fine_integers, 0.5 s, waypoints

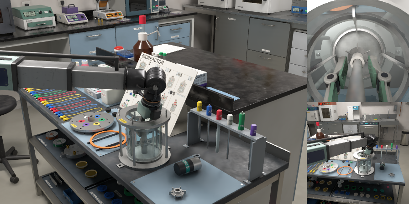R 664 -376 898, 1 33 -94, 100 0 0, 34. Base. Camera -18 -1361 1501, 55 75 -38, 80 -60 -2
66379,-37583,89772,-20454,-20395,-3498,3381,0,0,0

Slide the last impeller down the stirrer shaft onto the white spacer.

66388,-37593,94946,-20455,-20398,-3490,3381,0,-1,0
